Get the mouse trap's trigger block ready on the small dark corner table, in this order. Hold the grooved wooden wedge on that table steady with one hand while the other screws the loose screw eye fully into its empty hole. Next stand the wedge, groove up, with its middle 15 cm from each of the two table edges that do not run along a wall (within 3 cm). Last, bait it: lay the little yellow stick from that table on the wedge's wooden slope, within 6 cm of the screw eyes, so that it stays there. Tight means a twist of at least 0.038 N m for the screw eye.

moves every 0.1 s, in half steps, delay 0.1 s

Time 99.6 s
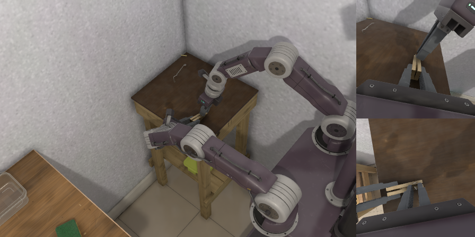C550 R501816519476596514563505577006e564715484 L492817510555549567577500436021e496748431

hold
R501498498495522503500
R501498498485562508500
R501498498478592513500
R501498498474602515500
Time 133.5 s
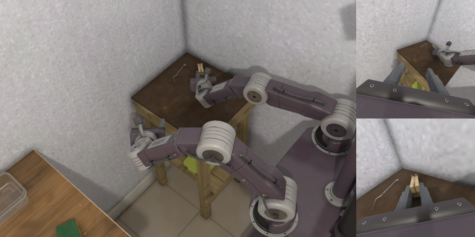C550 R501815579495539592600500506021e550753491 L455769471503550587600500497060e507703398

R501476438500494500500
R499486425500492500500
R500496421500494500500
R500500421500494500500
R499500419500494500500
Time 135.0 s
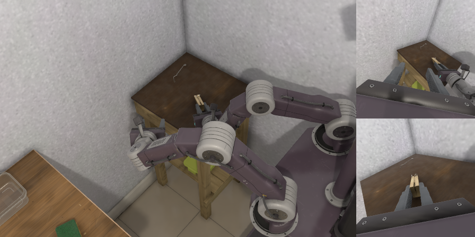C550 R498815526480538590598500522021e546735462 L455769471503550587600500497060e507703398

R501506496
hold
hold
hold
hold
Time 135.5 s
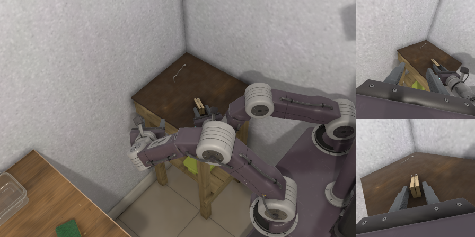C550 R498817525479538590597500523046e545736462 L455769471503550587600500497060e507703398

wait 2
R505490491
R507480482
R509466468
R513452458
R514442451
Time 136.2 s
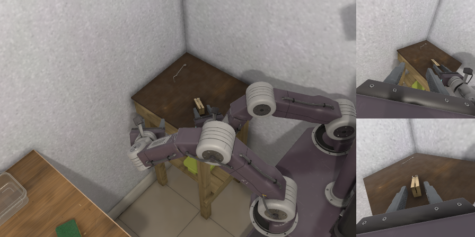C550 R499813522479538590597500523046e547732459 L455769471503550587600500497060e507703398

R514438454500500500503
R514440459
R512448465
R508462475
R505476486
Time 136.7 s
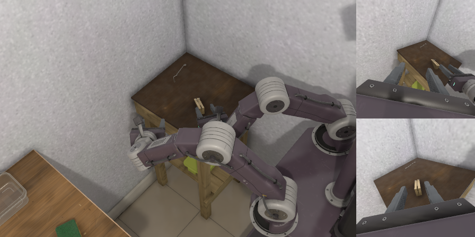C550 R502798510478538590597500523049e553720452 L455769471503550587600500497060e507703398

R505488494
hold
hold
hold
R515500495500504500500 L504512501
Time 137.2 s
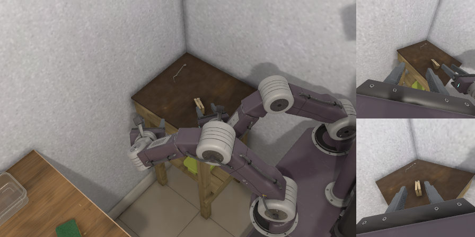C550 R502795508479538590597500523049e555718451 L455769471503550587600500497060e507703398

R533500486500508500500 L506530502503502500500
R559500475500514500500 L509556502506504500500
R580500463500520500500 L510580504508506499500
R596502457502524501500 L513594506508506499500
R601508458502526501500 L513600506508506499500
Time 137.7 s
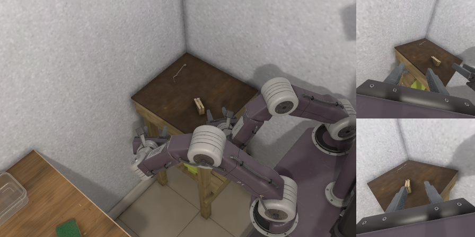C550 R515796502489538592599500512049e556716447 L456782472506545589600499493060e501709399

R597528468501524498500 L514602505508504499500
R587550483501520498500 L513602506508504499500
R564574503503514500500 L513600506508506499500
R542592518503510500500 L512600505507506501500
R532598528 L512600505508506499500
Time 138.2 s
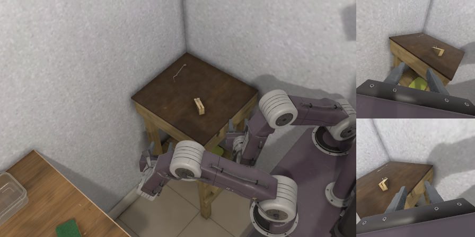C550 R535808497503536593600500497049e555721439 L459809474511538592599499488060e488728402

R527598527500504500500 L512600505508506499500
R524588524500502500500 L512590505507504501500
R521576521500502500500 L510576504507502501500
R517552514 L509554502504502501500
R511532509500500500500 L506534502
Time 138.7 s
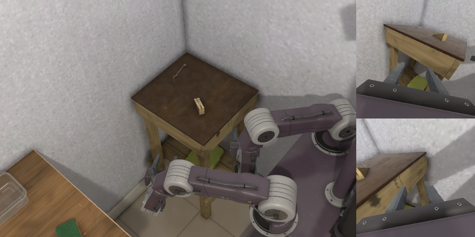C550 R541831504506534594600500493049e545743441 L462833475516531594599500483060e481754404

R506514502 L504514501500500500500
hold
hold
hold
hold
R502500501
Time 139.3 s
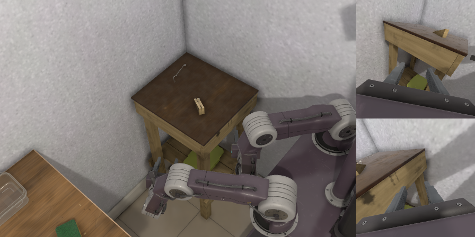C550 R542834504506534594600500493049e544747441 L462836475516530594599500483060e481759404

R502502501 L502500501
R502508501e500508500 L502506501e500512500
R503514500e500516500 L503514500e500518500
R503522500e500524500 L503522500e500526500
R501528498e500528500 L503526500e500530500
R500534500e500536500 L503534500e500538500
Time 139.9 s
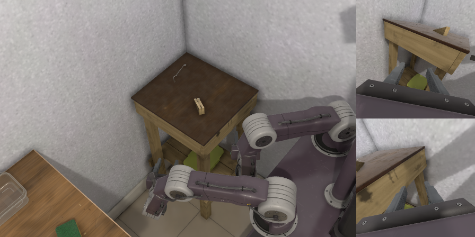C550 R542837504506534594600500493049e544750441 L462839475516530594599500483060e481762404

R502540501e500542500 L500540500e500544500
R503546500e500548500 L500546500e500550500
R503552500e498552499 L503550500e498554499
R503546500e500548500 L503544500e500548500
R502542501e500544500 L502540501e500544500
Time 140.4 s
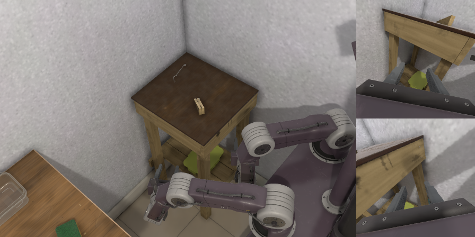C550 R542849504506534594600500493049e544762441 L462851475516530594599500483060e481774404

R500542500e500544500 L502542501e500546500
R500540500e500540500 L503538500e500542500
R503536500e500536500 L501534498e500538500
R503534500e500536500 L501534498e500536500
R503536500e500536500 L503534500e500538500
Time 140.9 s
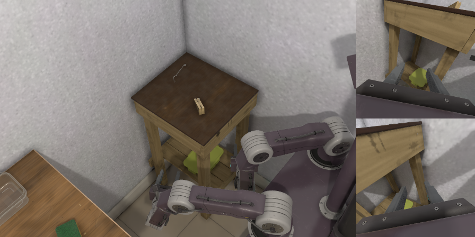C550 R542860504506534594600500493049e544773441 L462862475516530594599500483060e481785404

R500534500e500534500 L502532501e500536500
R500530500e500532500 L502530501e500534500
R503528500e500530500 L503528500e498532499
R503530500e500530500 L503528500e498532499
R502530501e500532500 L500530500e500534500
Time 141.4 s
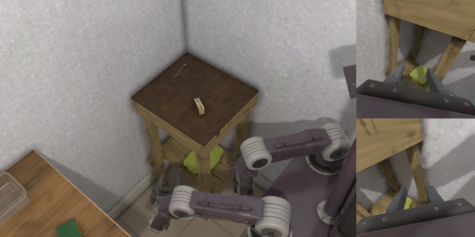C550 R542868504506534594600500493049e544782441 L462871475516530594599500483060e481794404

R502532501e500532500 L500530500e500534500
R503532500e500532500 L503530500e500534500
R501532498e500532500 L503530500e500534500
R500530500e500532500 L503530500e500534500
R502528501e502528501 L500526500e500530500
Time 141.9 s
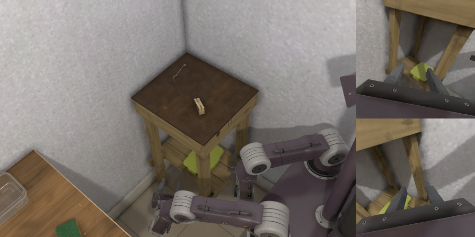C550 R542877504506534594600500493049e544790441 L462879475516530594599500483060e481802404

R503534500e502536501 L500534500e500538500
R501544498e500544500 L502544501e500548500
R500542500e500542500 L503540500e500544500
R502542501e500542500 L503540500e500544500
R503540500e500542500 L501540498e500544500
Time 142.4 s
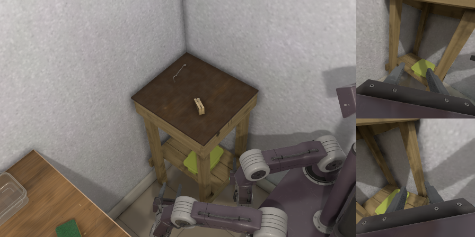C550 R542887504506534594600500493049e544800441 L462889475516530594599500483060e481812404

R503540500e500542500 L500540500e500544500
R500538500e500540500 L502538501e500542500
R500536500e502536501 L502534501e500538500
R502542501e500542500 L503540500e500544500
R503540500e500540500 L501538498e500542500
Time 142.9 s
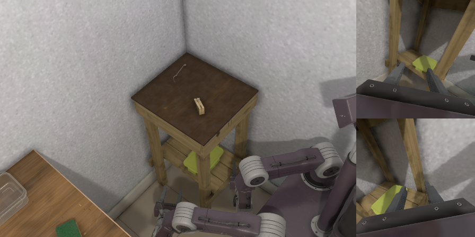C550 R542899504506534594600500493049e544813441 L462901475516530594599500483060e481825404

R500536500e500538500 L500536500e500540500
R500534500e500536500 L500532500e500538500
R502536501e500536500 L503534500e500538500
R503536500e500536500 L503534500e500538500
R501534498e500534500 L502534501e500538500
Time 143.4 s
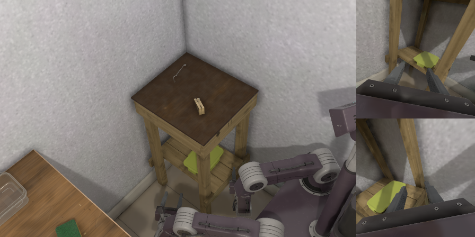C550 R542909504506534594600500493049e544823441 L462911475516530594599500483060e481835404

R501530498e500530500 L500530500e500532500
R502530501e502530501 L500528500e500532500
R502538501e502538501 L501536498e500540500
R500544500e500546500 L503544500e500546500
R500542500e500544500 L502542501e500546500
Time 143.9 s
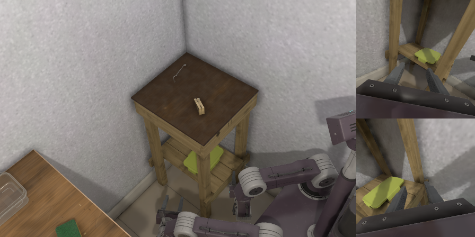C550 R542917504506534594600500493049e544830441 L462919475516531594599500483060e481842404

R500540500e500542500 L502540501e500544500
R503540500e500542500 L500538500e500542500
R503540500e500540500 L500538500e500542500
R500536500e500536500 L500534500e500538500
R500530500e502530501 L503528500e500532500
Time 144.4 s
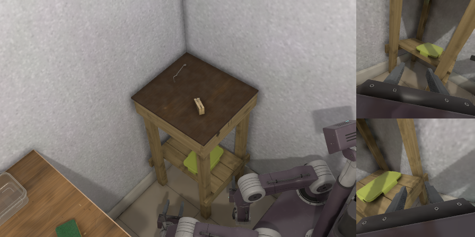C550 R542928504506534594600500493049e544841441 L462930475516530594599500483060e481854404

R500522500e502524501 L503522500e500524500
R503516500e502516501 L500516500e500518500
R502508501 L500508500
hold
R500500500
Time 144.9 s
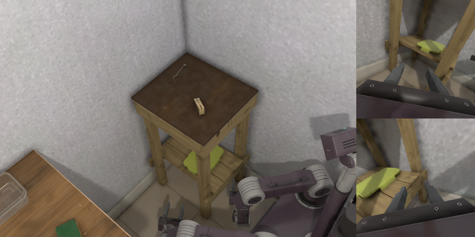C550 R542934504506534594600500493049e544847442 L462936475516531594599500483060e481859404

hold
hold
R493496508499496502503
R484492518497488500510
R471484536496478499500
